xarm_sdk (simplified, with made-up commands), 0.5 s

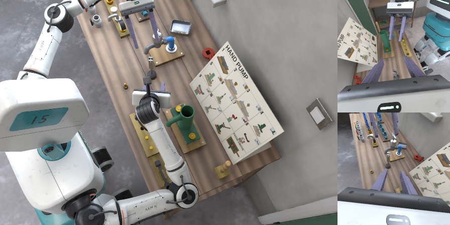R 476 93 235, 43 58 -69, 80 -60 0, 47. L 533 252 279, -17 -75 -64, -98 22 0, 75. Base. Camera 212 -410 1375, 20 31 -93, 85 -53 1
right.set_servo_cartesian([476.3, 92.7, 234.8, 179.9, -46.2, 53.0])
right.set_gripper_position(309)
left.set_servo_cartesian([532.7, 251.9, 278.5, -179.8, -50.4, -102.7])
left.set_gripper_position(497)
base.move(0.0, 0.0, 0.0)

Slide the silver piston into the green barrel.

right.set_servo_cartesian([513.6, 200.2, 213.7, 180.1, -49.2, 54.9])
left.set_servo_cartesian([532.7, 251.9, 278.5, -179.9, -50.3, -102.7])
base.move(-0.1, -0.1, 0.0)
